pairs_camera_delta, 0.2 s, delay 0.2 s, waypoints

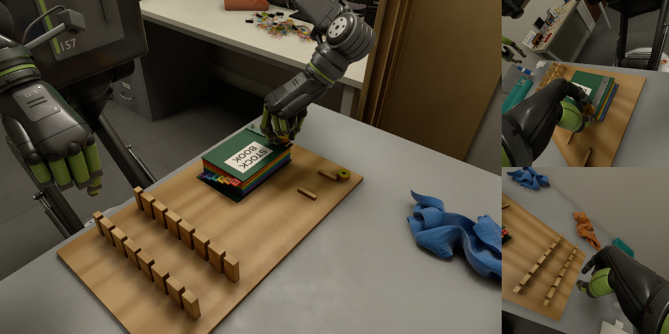R -220 20 506, 1 77 64, 75 41 -51, 7, tips 15 31 125, 16 62 125, 7 44 74, -10 40 66, -22 38 60. L 64 -63 764, 0 78 63, 97 -14 17, 16, tips 17 -29 124, 23 -62 125, 7 -59 125, -10 -43 56, -22 -42 51. Base. Camera 1314, -1 -77 -64

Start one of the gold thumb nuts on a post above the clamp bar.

R: position x=+0 y=+0 z=+0 rotation rx=+0.2 ry=-0.3 rz=+0.1 grip=+1 thumb thumb_x=+0 thumb_y=-1 thumb_z=+0 index index_x=+0 index_y=+1 index_z=+1 middle middle_x=+0 middle_y=+0 middle_z=+0 ring ring_x=+0 ring_y=+0 ring_z=+0 little little_x=+0 little_y=+0 little_z=-1 | L: position x=+1 y=+0 z=+2 rotation rx=+0.6 ry=+15.2 rz=+12.2 grip=-14 thumb thumb_x=+1 thumb_y=-25 thumb_z=-9 index index_x=-2 index_y=+18 index_z=-7 middle middle_x=-1 middle_y=+7 middle_z=-3 ring ring_x=-1 ring_y=+0 ring_z=+0 little little_x=+0 little_y=+0 little_z=+0 | base forward=+0 left=+0 turn_left=+0.0
